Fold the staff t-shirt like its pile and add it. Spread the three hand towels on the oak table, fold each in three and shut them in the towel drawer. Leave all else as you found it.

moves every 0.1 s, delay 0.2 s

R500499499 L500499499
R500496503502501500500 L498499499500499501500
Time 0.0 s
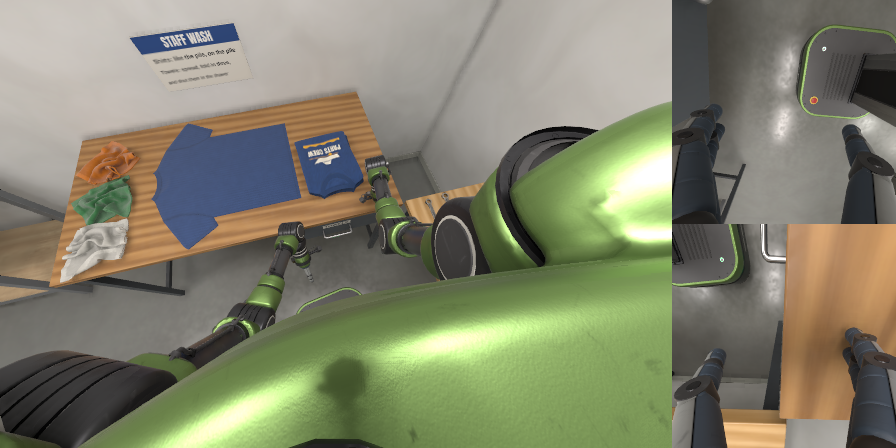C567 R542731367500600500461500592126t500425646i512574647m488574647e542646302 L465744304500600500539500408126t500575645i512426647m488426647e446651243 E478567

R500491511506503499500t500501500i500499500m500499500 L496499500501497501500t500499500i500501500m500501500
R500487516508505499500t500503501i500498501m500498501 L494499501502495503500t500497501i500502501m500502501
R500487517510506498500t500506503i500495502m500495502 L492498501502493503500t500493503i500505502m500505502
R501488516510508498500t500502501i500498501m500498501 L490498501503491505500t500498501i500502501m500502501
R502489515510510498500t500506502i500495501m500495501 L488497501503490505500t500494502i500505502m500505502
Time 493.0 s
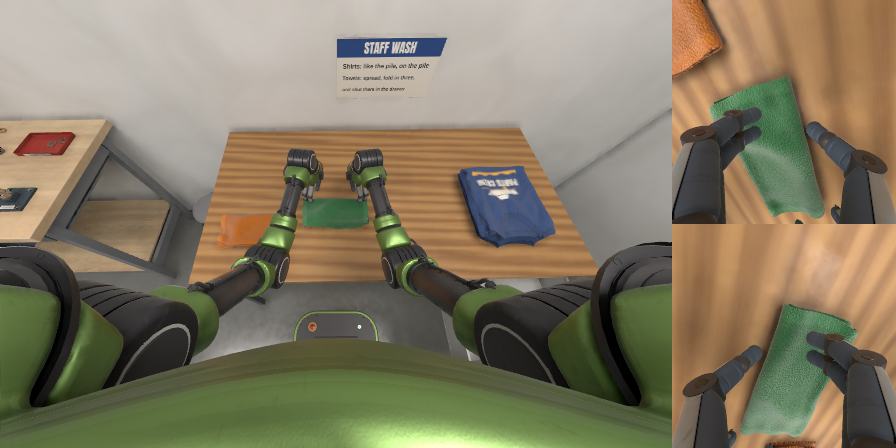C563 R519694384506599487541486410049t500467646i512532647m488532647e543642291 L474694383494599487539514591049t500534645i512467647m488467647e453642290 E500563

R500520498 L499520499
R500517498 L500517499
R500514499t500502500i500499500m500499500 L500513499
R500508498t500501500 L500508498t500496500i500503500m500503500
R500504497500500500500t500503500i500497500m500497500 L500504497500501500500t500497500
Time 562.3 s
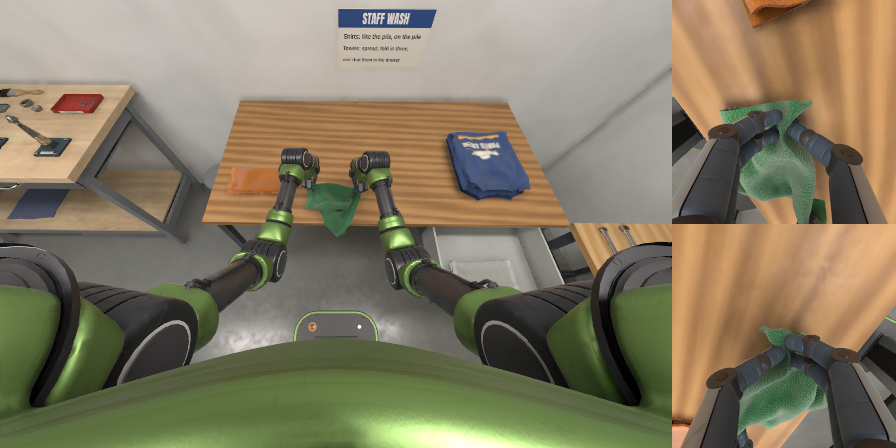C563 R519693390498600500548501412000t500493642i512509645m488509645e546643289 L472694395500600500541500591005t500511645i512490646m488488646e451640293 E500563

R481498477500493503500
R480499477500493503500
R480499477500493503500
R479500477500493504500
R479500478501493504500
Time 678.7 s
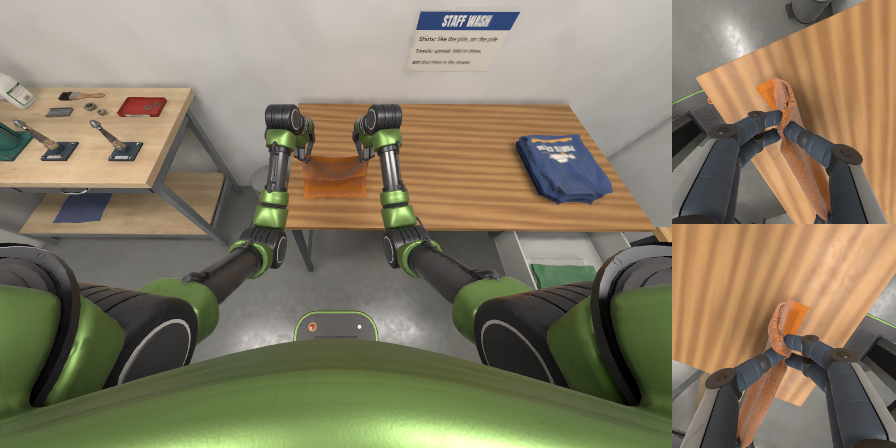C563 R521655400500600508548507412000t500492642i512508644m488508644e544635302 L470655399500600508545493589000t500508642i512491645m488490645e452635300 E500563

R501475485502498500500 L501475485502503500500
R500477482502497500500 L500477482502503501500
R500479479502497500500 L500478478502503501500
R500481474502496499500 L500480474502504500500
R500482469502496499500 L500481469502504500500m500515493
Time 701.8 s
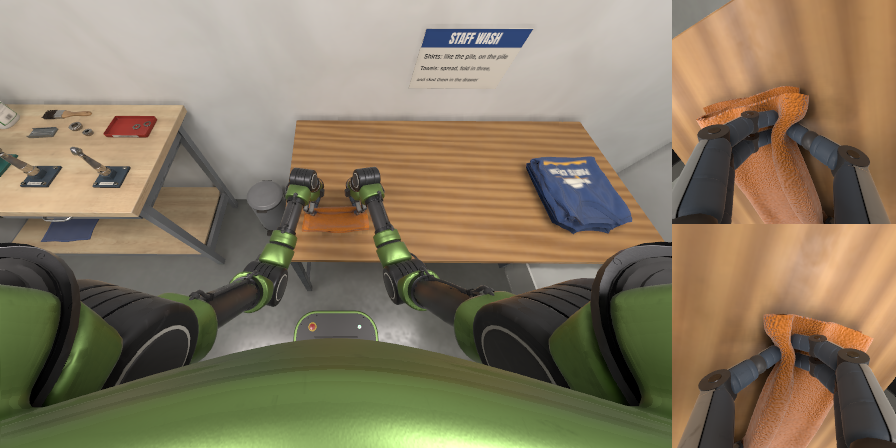C563 R519705373509598484546482413009t500488641i512514644m488515644e544646283 L474705371493598483540518590009t500512641i512486643m488486644e452647280 E500563

R501501495496500498500t500498501i500501501m500501501 L500500496497500502500t500508504i500494503m500494503
R501501496496500498500t500503500i500498500m500498500 L500501496496500502500t500501501i500499501m500499501
R501501496495500498500t500508498i500494499m500494499 L500501496495500502500t500492497i500505498m500506498
R501500496496500498500t500510496i500493498m500493498 L499501496496500502500t500486494i500510496m500511496
R501500497t500508497i500495499 Lt500489496i500508498m500508497
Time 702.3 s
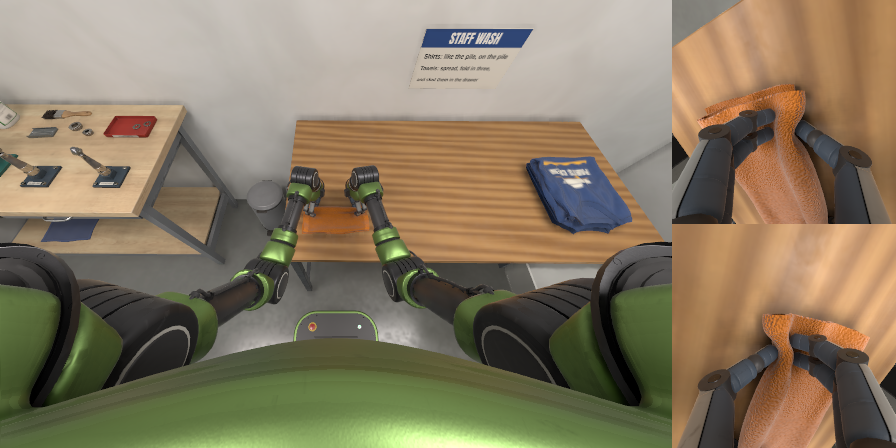C563 R520705372511597480546477414012t500485643i512514644m488514645e544645284 L474704370490597479540523589021t500520646i512482646m488482647e453646282 E500563

Rt500505499i500497500m500497500 Lt500495499i500505500m500505499
Rt500502500i500499501m500499500 Lt500497500i500503500m500503500
Rt500507498i500495499m500495499 Lt500492497i500507498m500507498
Rt500510496i500493498m500492498 Lt500490496i500508497m500508497
Rt500516492i500488495m500487495 Lt500484493i500513495m500513495
Rt500519491i500486494m500486494 Lt500483492i500514494m500514494
Rt500520490i500485494m500485494 L500500500t500482491i500515494m500515494
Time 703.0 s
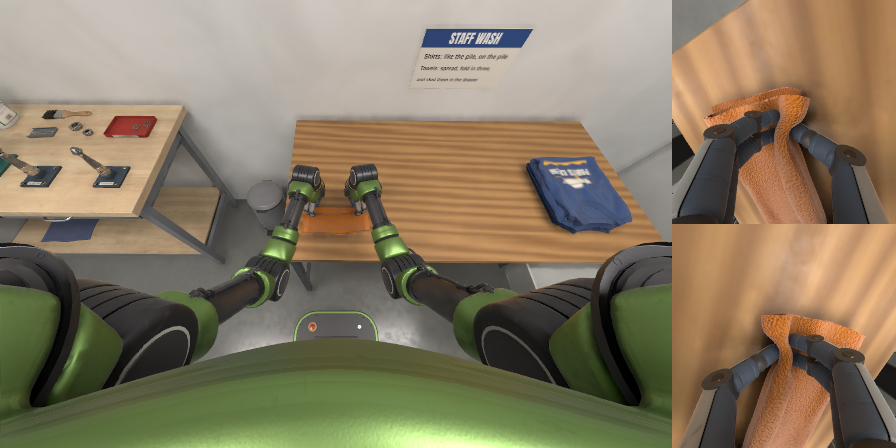C563 R520704371513596476545473415007t500488643i512512645m488511645e543645286 L474705369489596475539527588006t500511643i512488645m488488645e453645283 E500563

Rm500485494 Lt500481490i500516493m500516493
hold
Ri500485494
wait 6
R501500499501500500500 L500500499501500499500
R501500498502500501500 L499499499502500498500
R501498498503500502500 L499498498503501498500
R501497497504500503500 L499496498504501497500
R502495497505500504500 L499494498505501496500
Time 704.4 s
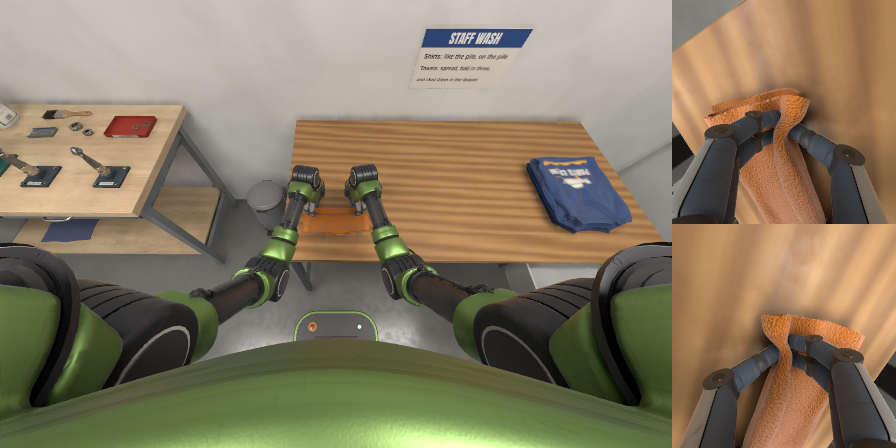C563 R520704371512597477546474415006t500488643i512511644m488511645e543645285 L474704369490597476540526588005t500511643i512489645m488489645e453645283 E500563

R502492497507500505500 L499492497506501495500
R502489496508500505500 L499489497507501495500
R501486495508500505500 L498487496508501495500
R502485494508501505500 L498484496508501495500
R502483494508501505500 L498483495508501495500i500515494
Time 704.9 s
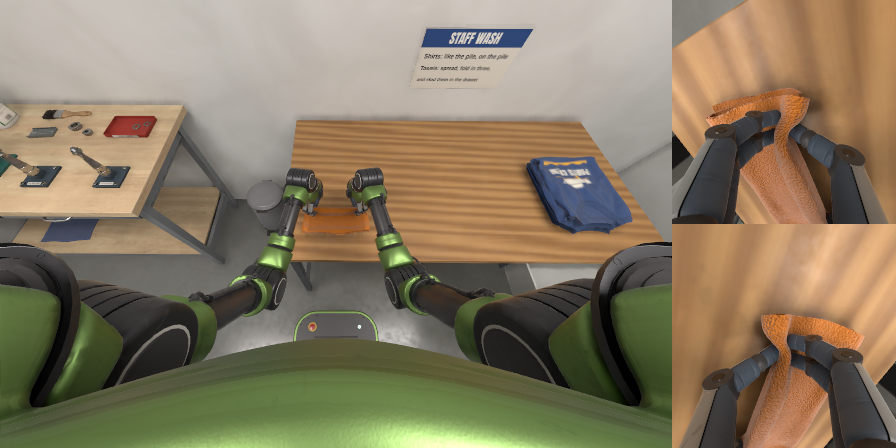C563 R520702370506599486547484413005t500488643i512510644m488510645e546647280 L474702369495599484542517589005t500511643i512489645m488490645e451648278 E500563

R502481492507500504500t500521489 L499480494507502496500
R501478490506499503500 L499478492507502498500
R501475488505499501500 L499474490506502499500
R501473486505499500500 L500473486505501500500
R501472486505499500500 L500472485504501500500
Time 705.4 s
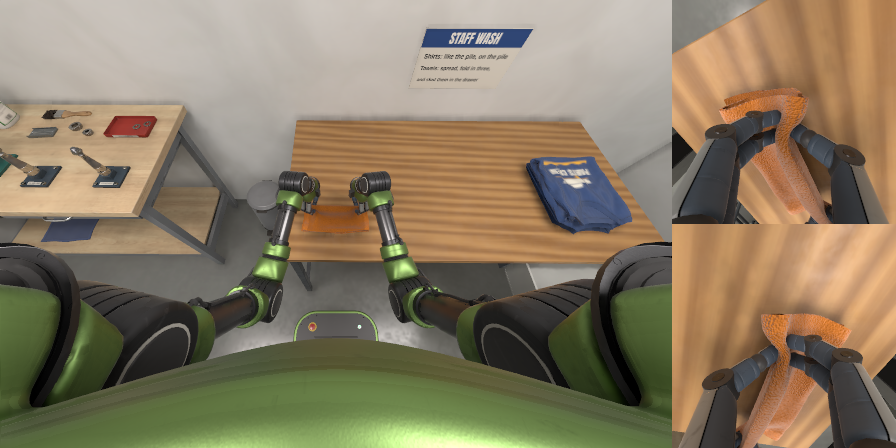C563 R520694368501600495548496412005t500488644i512510644m488510645e548650272 L473694367500600495545505589005t500511643i512489644m488490645e449650271 E500563

R501472485504499500500 L500473484504501500500
R501473485503499500500 L499473485
R501474484502499500500 L499474485502501500500
R501476484 L499475485502501500500
R501477485501499500500 L499477485
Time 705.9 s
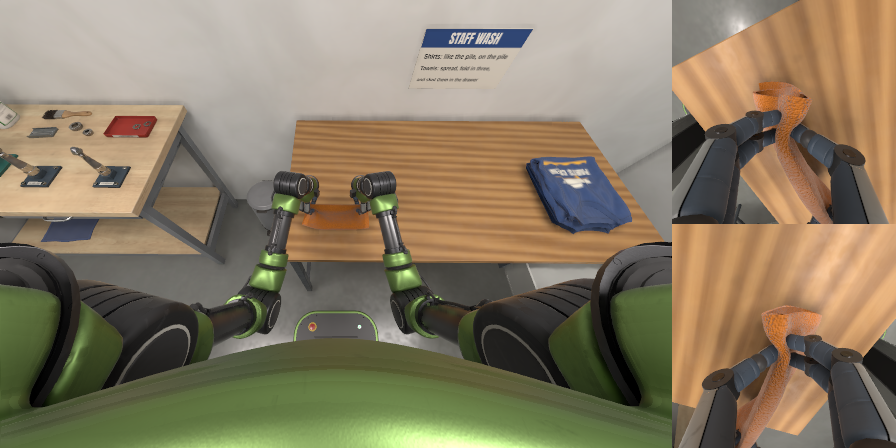C563 R520683362500600501549501413005t500488644i512510644m488510645e549652266 L474683362500600501546500589005t500511643i512490644m488490645e448652265 E500563

R501480486501499500500 L499480486
R500483488m500486494 L499482487501501500500
R500487490501499500500 L500486490
R500489492 L500489492
L500493495
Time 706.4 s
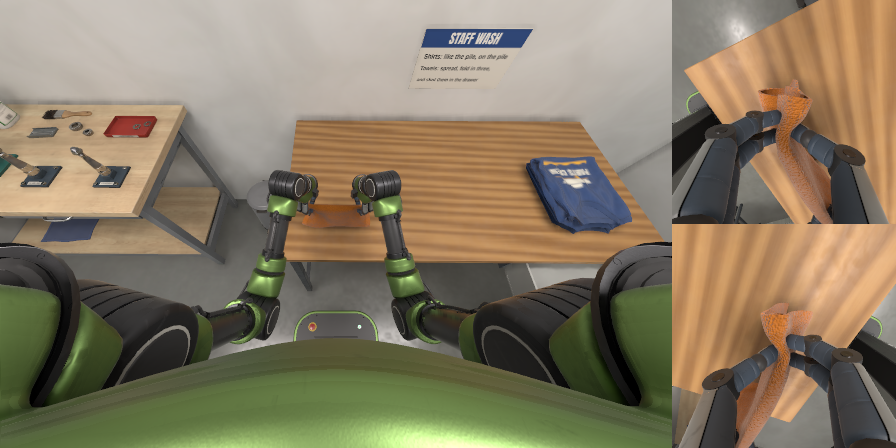C563 R520675357500600503550503413005t500488644i512510644m488510645e550652263 L474675356500600503547498588005t500511643i512490644m488490645e448652262 E500563

R501496497
hold
hold
hold
hold
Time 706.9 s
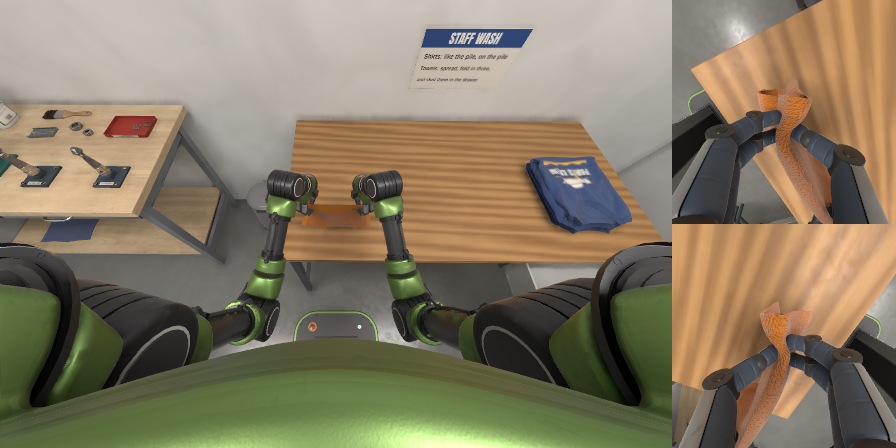C563 R520673356500600503550503414005t500488644i512510644m488510645e550653262 L474673355500600503547498588005t500511643i512490644m488490645e447652261 E500563

hold
hold
hold
hold
hold
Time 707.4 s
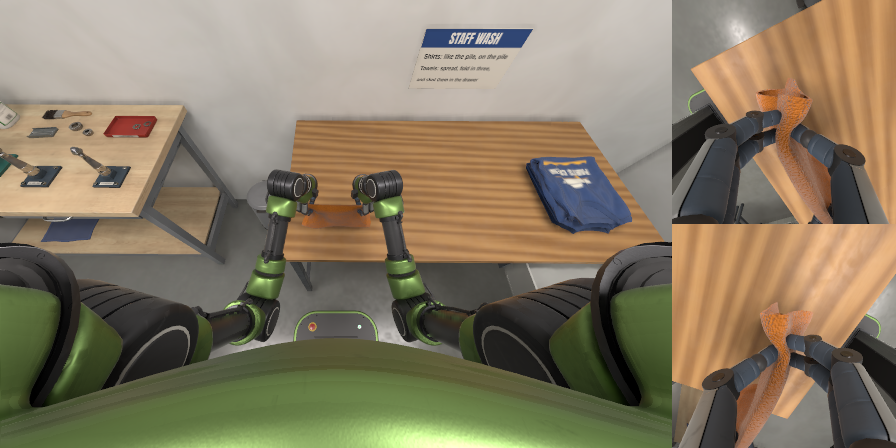C563 R520673355500600503550503414005t500488644i512510644m488510645e550653262 L474673355500600503547498588005t500511643i512490644m488490645e448652261 E500563

hold
hold
hold
hold
hold
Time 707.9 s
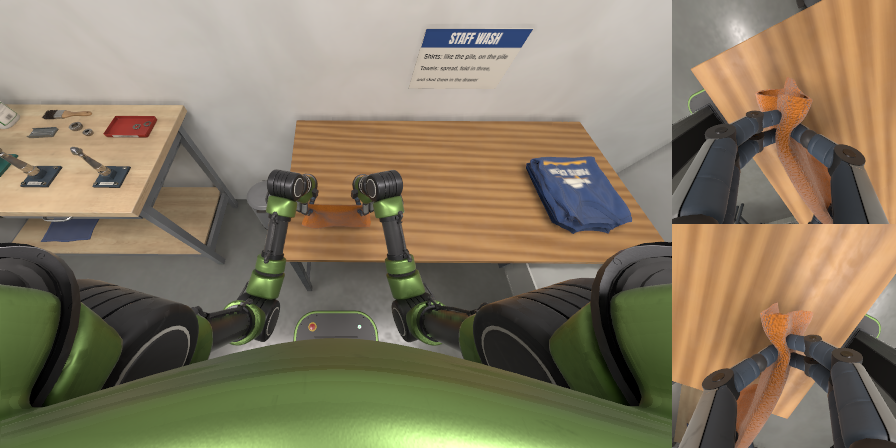C563 R520673355500600503550503414005t500488644i512510644m488510645e550653262 L474673355500600503547498588005t500511643i512490644m488490645e448652261 E500563

hold
R501498492501500500500 L500498491501501500500
R501496483501499500500 L500496482
R500495470501498500500 L500495470501502500500
R500495461501497500500 L500494461501503500500
R501496454501496500500 L500495454501504500500
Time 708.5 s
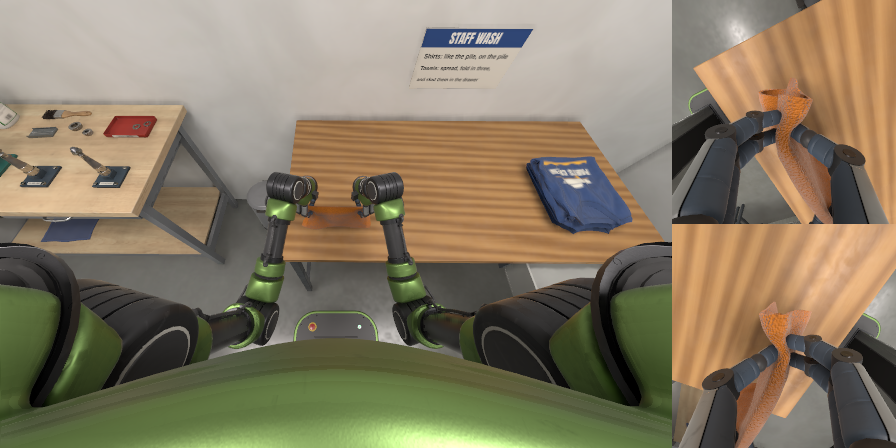C563 R520673352500600504551503414005t500488644i512510644m488510644e550653260 L474672352500600503548497588005t500511643i512490644m488490645e447653259 E500563

R501497451501496499500 L500497451501504500500
R501500450501496499500 L500500450501504500500
R501503450500496500500 L500502451500504500500
R501506451500496500500 L500505452500504500500
R501507454 L500507453500504500500
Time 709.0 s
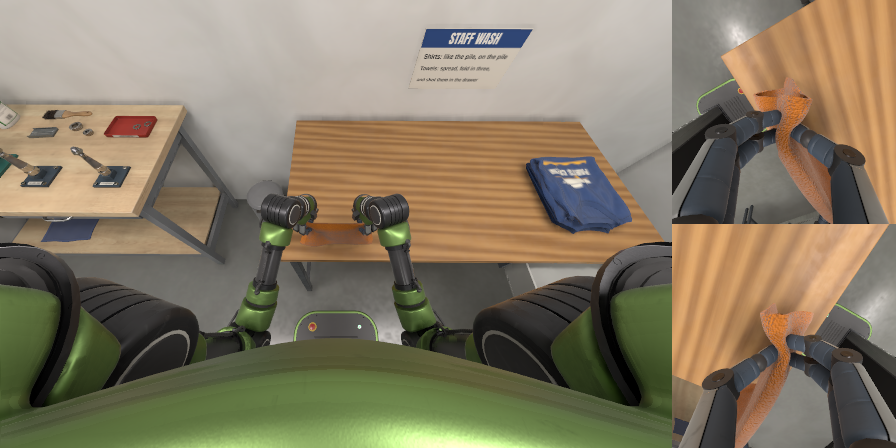C563 R521671337500600506555505416005t500488644i512510644m488510644e555654245 L474671336500600505552496585004t500511643i512490644m488490645e443654244 E500563

R501508460500497500500 L500508460
R501507469 L500506468500502500500
R501505480 L500504480
hold
hold
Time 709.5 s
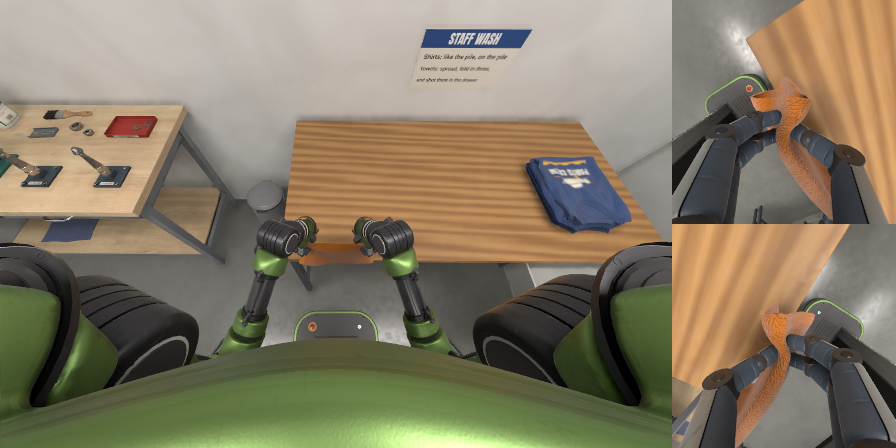C563 R521674319500600506559505419005t500488644i512510644m488510644e562652229 L475674318500600506556496583004t500511643i512490644m488490645e437652227 E500563

hold
hold
hold
hold
B500499500
B498495500
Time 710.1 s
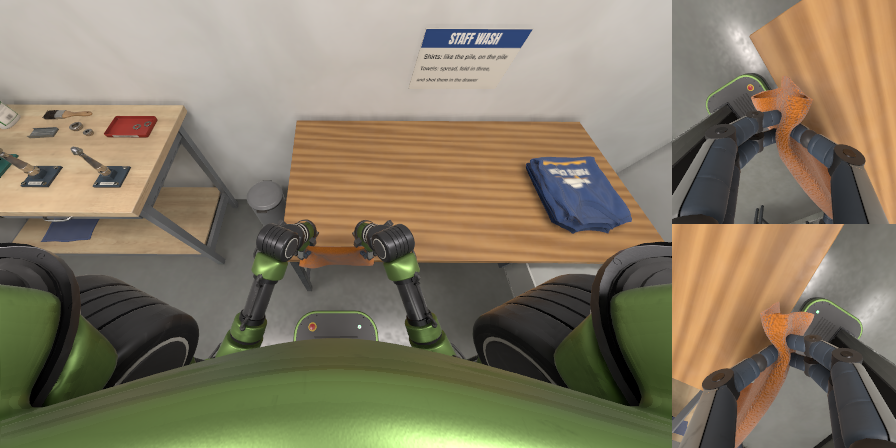C563 R521675317500600506559505419005t500488644i512510644m488510644e563651226 L475674316500600505556496583004t500511643i512490644m488490645e435651224 E500563

B497491500
B495486500
B494482500
B492477500
B491473500
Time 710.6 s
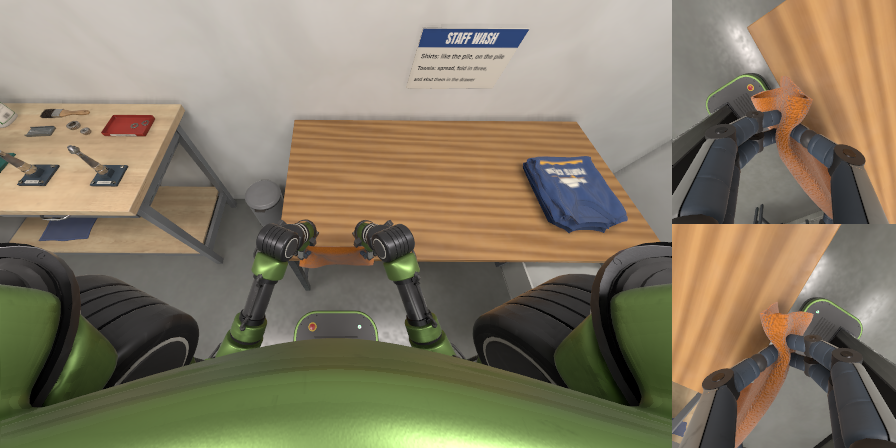C563 R521675317500600506559504419005t500488644i512510644m488510644e563651226 L475674316500600505556496583004t500511643i512490644m488490645e435651225 E500563

B490469500
B488466500
B487462500
B486458500
B485454500
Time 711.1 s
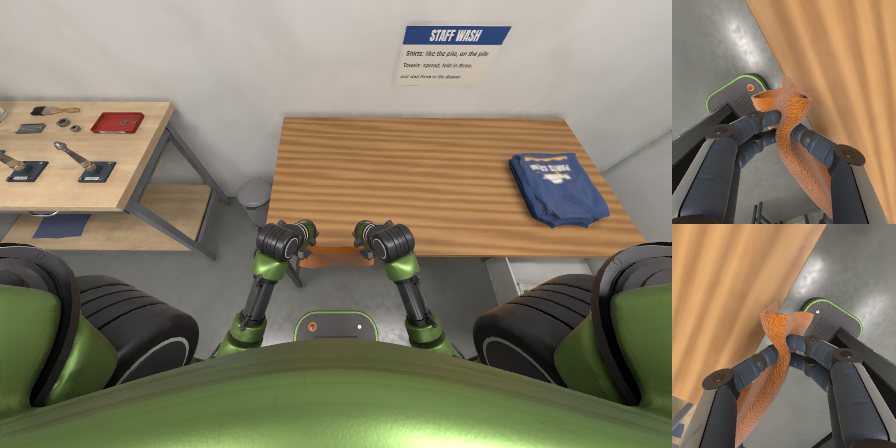C563 R521675317500600506559504419005t500488644i512510644m488510644e562651226 L475674316500600505556496583004t500511643i512490644m488490645e434651225 E500563

B483451499
B482448499
B481445500
B480442500
B480440500
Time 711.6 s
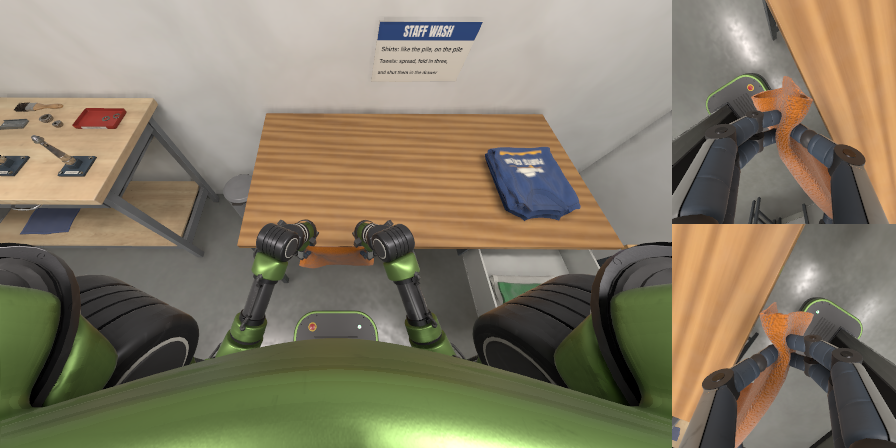C563 R521675317500600506559504419005t500488644i512510644m488510644e561651227 L475674316500600505556496583004t500511643i512490644m488490645e433651225 E500563

B479438500
B478436500
B477433500
B477432500
B477431500
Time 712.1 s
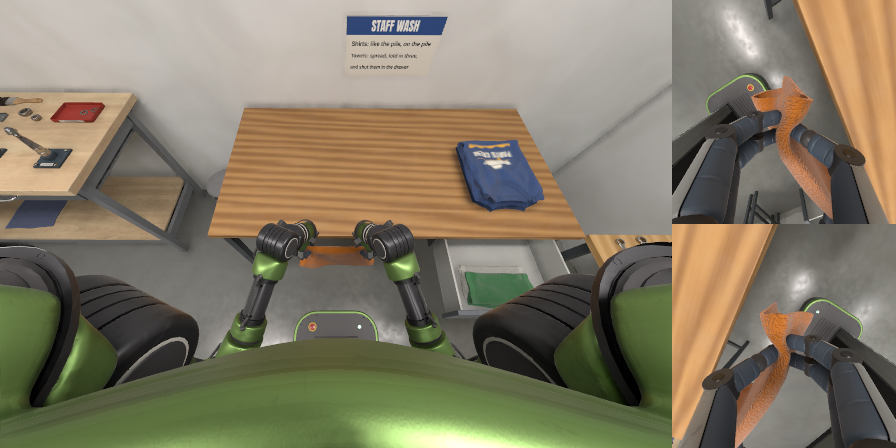C563 R521675317500600506559504419005t500488644i512510644m488510644e560651227 L475674316500600505556496583004t500511643i512490644m488490645e432651225 E500563

B476430499
B476429499
B476428500
B476428500
B475428500
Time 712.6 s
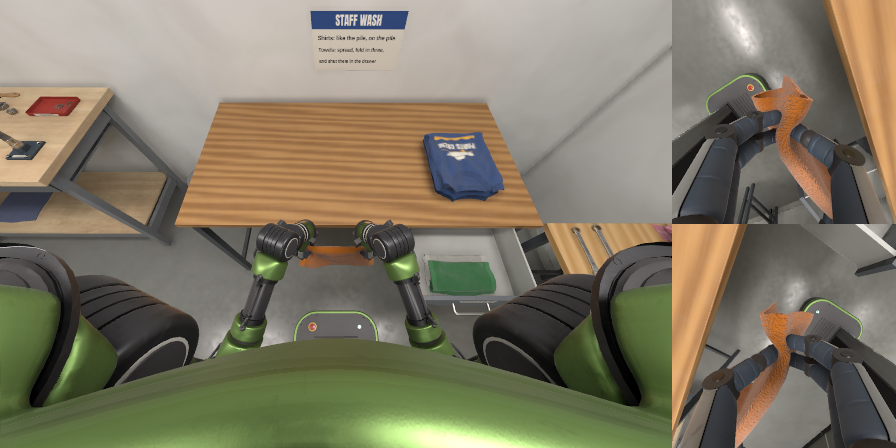C563 R521675317500600506559505419005t500488644i512510644m488510644e559651227 L475674317500600505556496583004t500511643i512490644m488490645e431651226 E500563

B475429500
B476430500
B477431499
B477431499
B477432500
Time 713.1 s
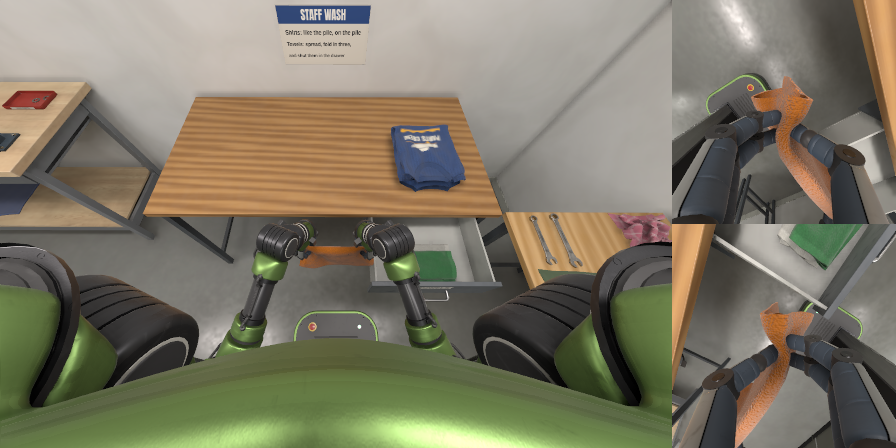C563 R521675317500600506559505419005t500488644i512510644m488510644e563651226 L475674317500600505556496583004t500511643i512490644m488490645e435651225 E500563

B478434500
B478437500
B479439500
B480441500
B481443500
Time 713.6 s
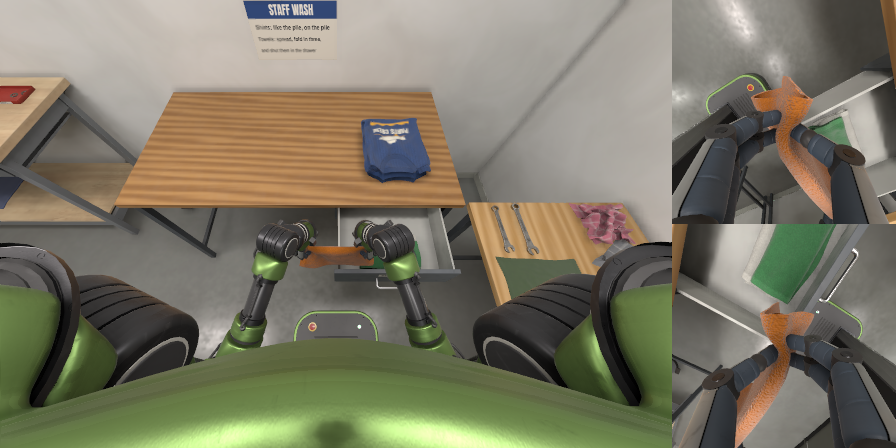C563 R521675317500600506559505419005t500488644i512510644m488510644e559651227 L474674317500600505556496583004t500511643i512490644m488490645e431651226 E500563

B482447500
B483450500
B484453500
B485456500
B486460499
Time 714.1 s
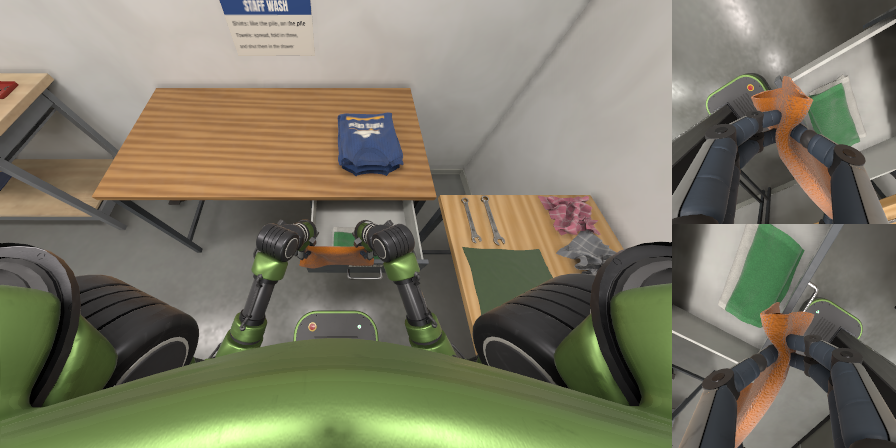C563 R521675317500600506559505419005t500488644i512510644m488510644e560651227 L474674317500600505556496583004t500511643i512490644m488490645e432651225 E500563

B488463499
B489467500
B490472500
B491476500
B493480500
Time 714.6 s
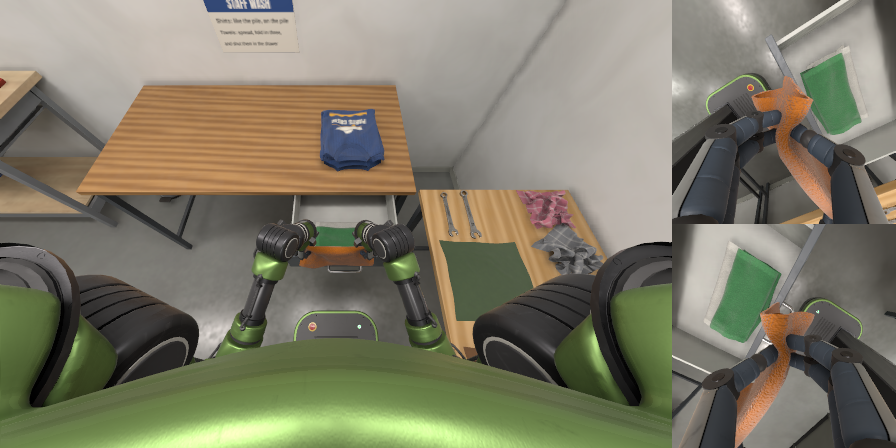C563 R521675317500600506559505419005t500488644i512510644m488510644e561651227 L474674317500600505556496583004t500511643i512490644m488490645e433651225 E500563

B495484500
B497488500
B498493500
hold
hold
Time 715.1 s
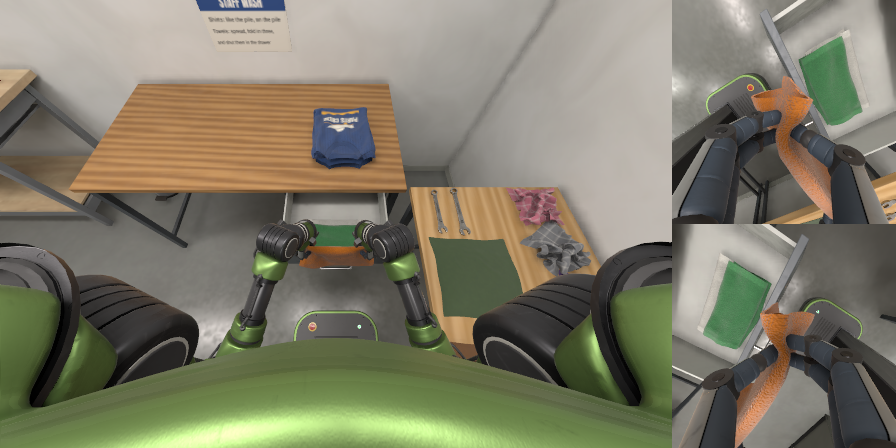C563 R521675317500600506559505419005t500488644i512510644m488510644e562651226 L474674317500600505556496583004t500511643i512490644m488490645e434651225 E500563

hold
hold
hold
hold
hold
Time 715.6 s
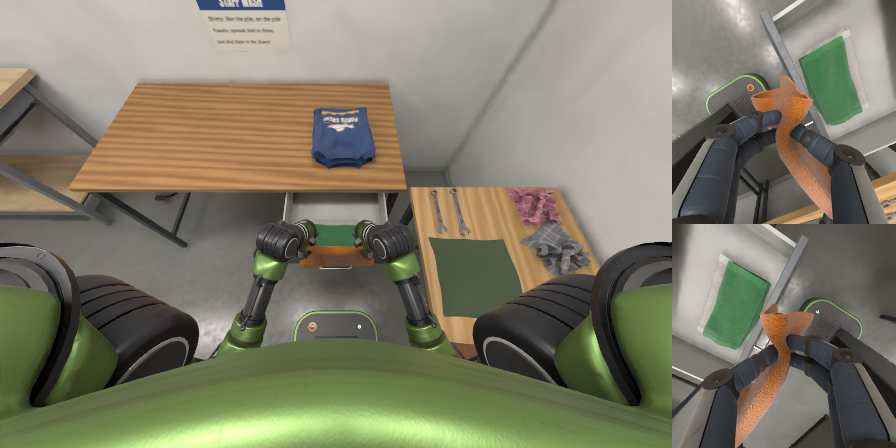C563 R521675317500600506559505419005t500488644i512510644m488510644e564651226 L475674317500600505556496583004t500511643i512490644m488490645e436651225 E500563

hold
hold
hold
hold
hold
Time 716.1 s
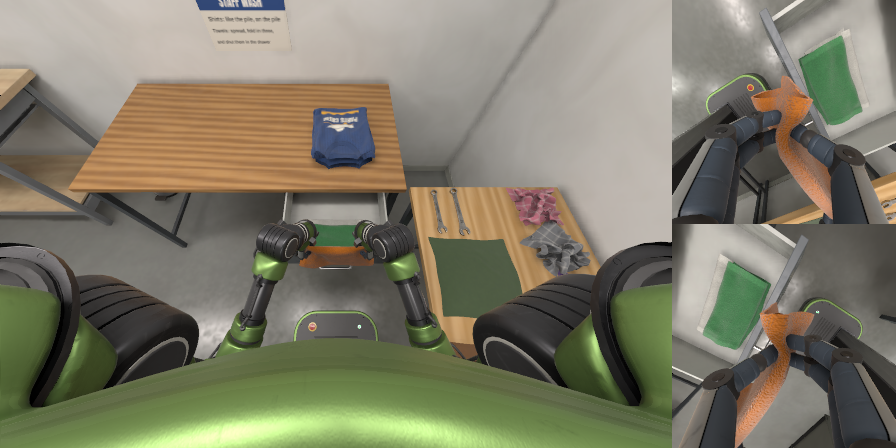C563 R521675317500600506559505419005t500488644i512510644m488510644e563651226 L475674317500600505556496583004t500511643i512490644m488490645e435651225 E500563

hold
hold
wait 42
R500502498 L500502498
R499505496500499500500 L499505496
R499509494499499500500 L499509494499501500500
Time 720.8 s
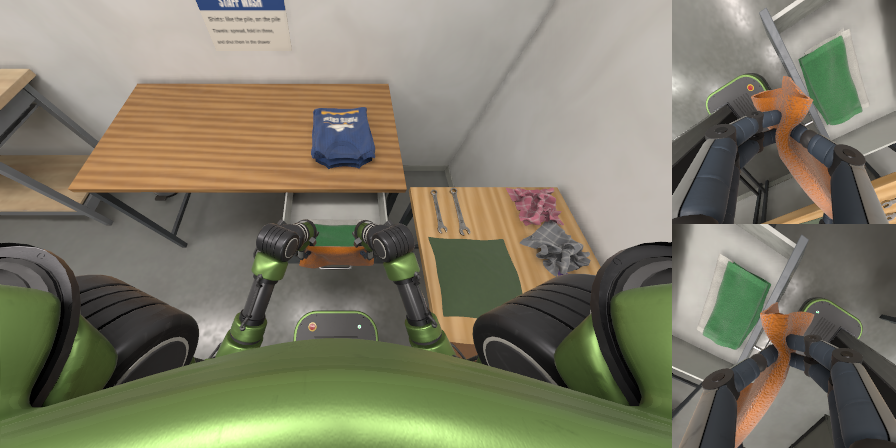C563 R521675317500600506559505419005t500488644i512510644m488510644e563651226 L475674317500600505556496583004t500511643i512490644m488490645e435651225 E500563

R498512493499498500500 L498512493
R498514493499498500500 L498514492499502500500
R498517493499497500500 L498517492499502500500
R499521494 L499521493499502500500
R500525496498498500500 L499524495499502500500
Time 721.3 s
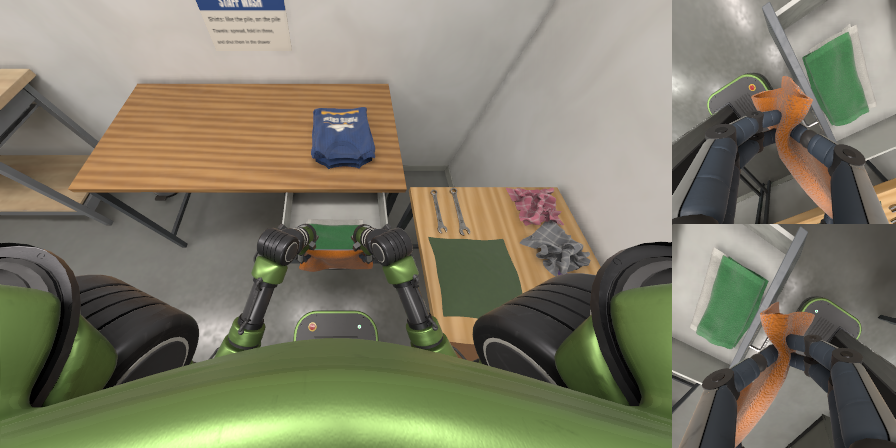C563 R520679315500600505560504420005t500488644i512510644m488510644e565650224 L474679314500600504557497582004t500511643i512490644m488490645e434650222 E500563

R500528498 L500527497
R500529499 L500529498499501499500
R500528502498500500500 L500529501498500499500
R501526505497500500500 L500527504497500499500i500515494
R501523513496501500500 L500524512496499500500
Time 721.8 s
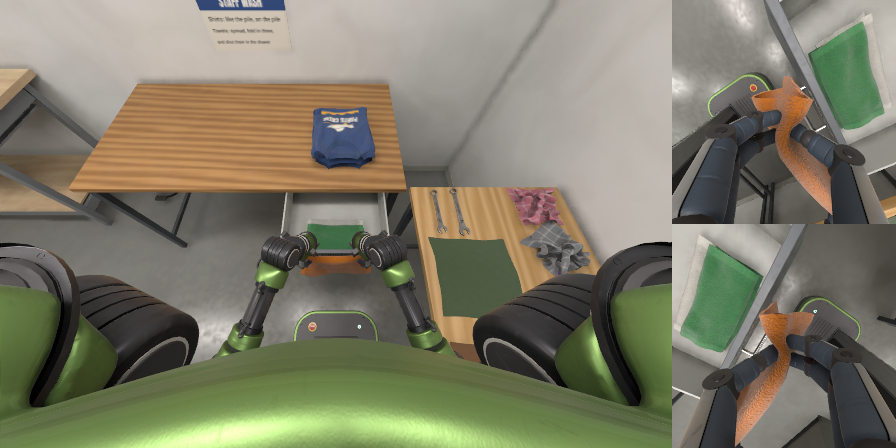C563 R520690314500600502562502421005t500488644i512510644m488510645e566650222 L474689313500600502558498581004t500511643i512489644m488490645e433649218 E500563

R500520521495501500500 L499521520495499500500
R500518527494501500500 L499519526494499500500
R500516529494501500500 L499517529494499500500
R500515529493502500500 L500515529494499500500
R500513528493502500500 L500513528493498500500
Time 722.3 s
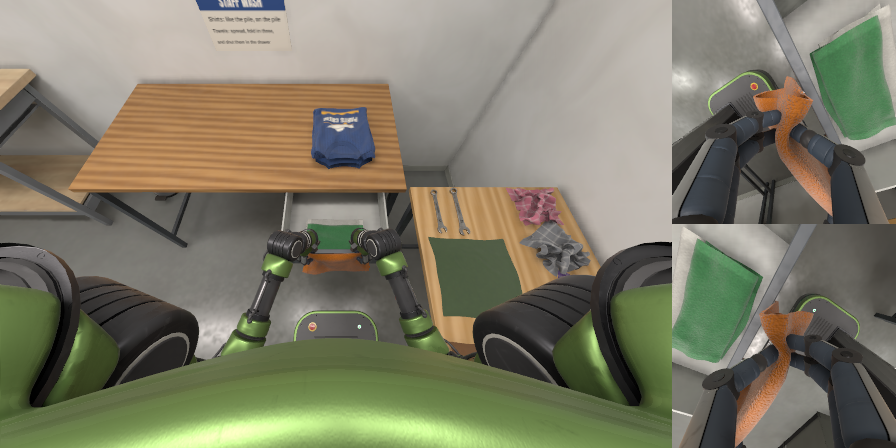C563 R520699321500600495561496421005t500488644i512510644m488510645e562652228 L474699319500600495557504582004t500511643i512489645m488490645e437651224 E500563

R500513527493502500500 L500512528493498500500
R500512527493502499500 L499512528492498500500
R500513527493502499500 L499513528492498500500
R500514527493503499500 L500515527492498500500
R500516526492503500500 L500516526493497500500
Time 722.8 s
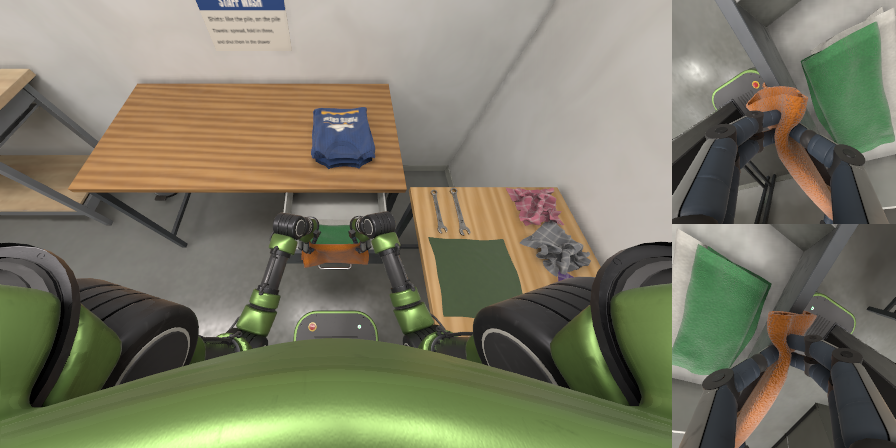C563 R520705331500599486559488420005t500488643i512510644m488510645e555654243 L474704330500599486555511583004t500511643i512489645m488490645e442654240 E500563

R500518525492503500500 L500518525493497501500
R500520523493502500500 L499519523493497501500
R500521520494502499500 L499521520493498501500m500515493
R500522516494502499500i500485494 L499522516494498500500
R501523512495502499500 L500523513495498500500
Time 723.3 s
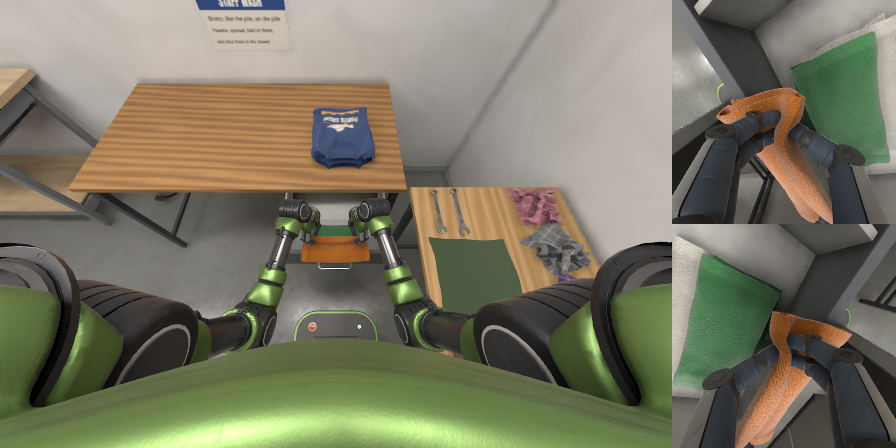C563 R519713343500596473555478420005t500488643i512510644m488510645e551653258 L474713341500596474552522583004t500511643i512489645m488490645e446653255 E500563

R501522509m500485493 L500522510
R501520507498501500500 L500520508498499500500
R500517505499501500500 L500518505499499500500
R500515504 L500515504
R500512503 L500513502500499501500
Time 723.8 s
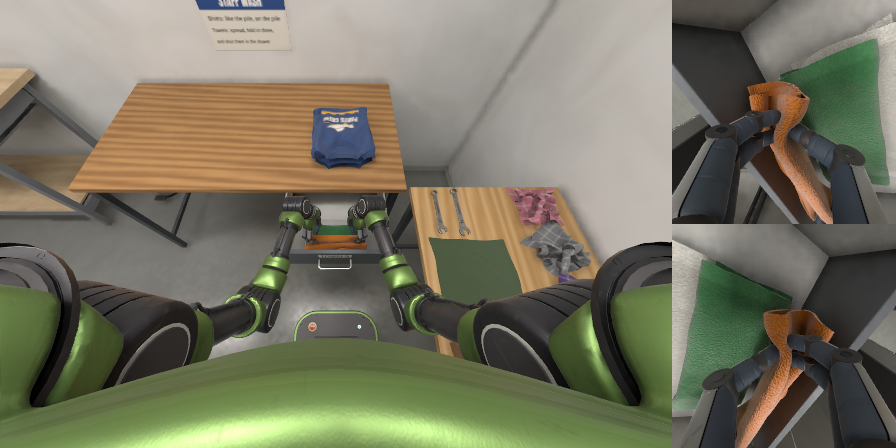C563 R520722347501594467553472420005t500488643i512511645m488510645e549651268 L474722346501595467550528582004t500511643i512489645m488490645e448652265 E500563

R500510502501501500500 L500510502
L500506501
hold
hold
hold
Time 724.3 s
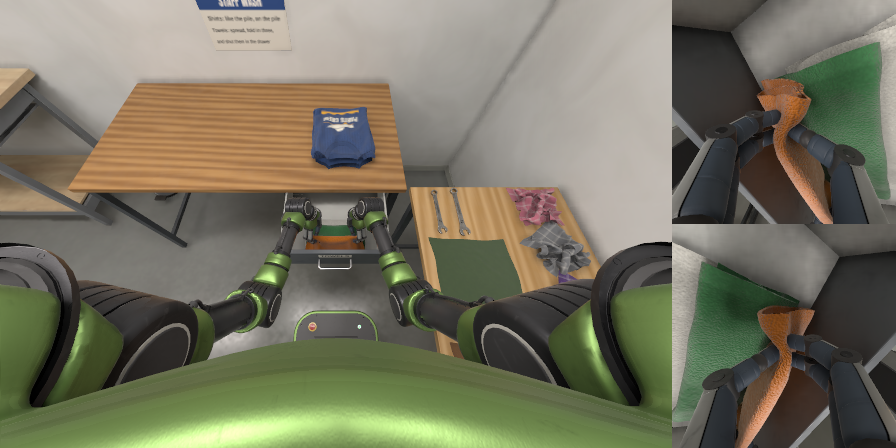C563 R519727349501595467552472419005t500488643i512510645m488510645e548651270 L474727348500594467549529583004t500511643i512489645m488490645e448651268 E500563

R501500499
hold
R501500500 L500500500
R500501503501501499500 L500501503501499500500
R500502508502501499500 L500502508502499500500
R500504513503502499500 L500504513504498500500
R501505517504502500500 L500505517505498500500
R501507519505503500500 L500506519506497501500
